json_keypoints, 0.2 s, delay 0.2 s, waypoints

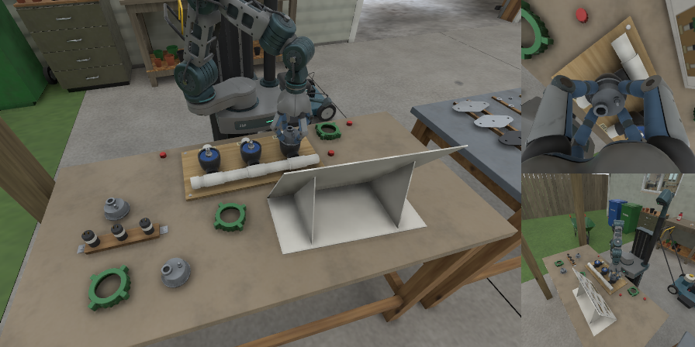R 357 112 103, 0 0 -100, 19 -98 0, 53, tips 0 -36 157, 36 0 157, 0 36 157, -36 0 157. Base. Camera 1021 -173 647, -67 18 -72, 27 96 -1
{"arm": {"points": [357.6, 112.6, 222.7, 350.3, 148.1, 102.6, 364.5, 76.8, 102.7], "thumb": [0.0, -35.6, 156.8], "index": [36.1, 0.0, 156.9], "middle": [0.0, 36.1, 157.3], "ring": [-35.7, 0.0, 157.0]}, "base": [0.0, 0.0, 0.000]}

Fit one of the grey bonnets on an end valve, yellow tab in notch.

{"arm": {"points": [359.4, 104.7, 248.7, 349.0, 151.7, 128.7, 368.2, 57.3, 128.7], "thumb": [0.0, -47.6, 156.7], "index": [47.1, 0.0, 156.9], "middle": [0.0, 48.2, 157.2], "ring": [-46.7, 0.0, 157.0]}, "base": [0.5, 0.0, 0.000]}
